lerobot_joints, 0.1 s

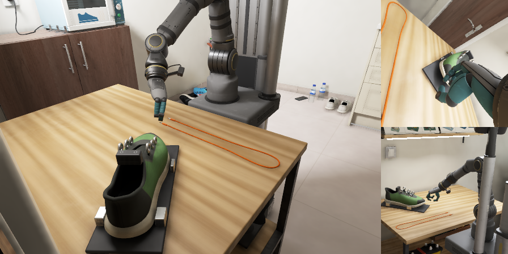R joints -7 4 -12 122 58 34 -98, 476 59 874, 17 -2 -99, 67 74 9, 5, tips 15 27 90, 15 52 91, 5 36 62. Torso joints 425. Base. Camera 893 537 1193, -66 -57 -48, -64 77 -4
{"j1.pos": -7.4, "j2.pos": 4.2, "j3.pos": -11.9, "j4.pos": 121.5, "j5.pos": 58.1, "j6.pos": 34.3, "j7.pos": -98.4, "grip.pos": 6, "thumb_x.pos": 14.7, "thumb_y.pos": 26.8, "thumb_z.pos": 90.4, "index_x.pos": 15.3, "index_y.pos": 52.3, "index_z.pos": 91.4, "middle_x.pos": 5.2, "middle_y.pos": 36.4, "middle_z.pos": 62.3, "t1.pos": 424.8, "forward.pos": 0.0, "left.pos": 0.0, "turn_left.pos": 0.0}

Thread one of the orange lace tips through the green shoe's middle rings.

{"j1.pos": -4.4, "j2.pos": 8.3, "j3.pos": -12.9, "j4.pos": 117.1, "j5.pos": 55.5, "j6.pos": 47.0, "j7.pos": -111.0, "grip.pos": 6, "thumb_x.pos": 14.7, "thumb_y.pos": 26.8, "thumb_z.pos": 90.0, "index_x.pos": 15.3, "index_y.pos": 52.5, "index_z.pos": 91.5, "middle_x.pos": 5.4, "middle_y.pos": 36.5, "middle_z.pos": 62.9, "t1.pos": 424.8, "forward.pos": 0.0, "left.pos": 0.2, "turn_left.pos": 0.0}
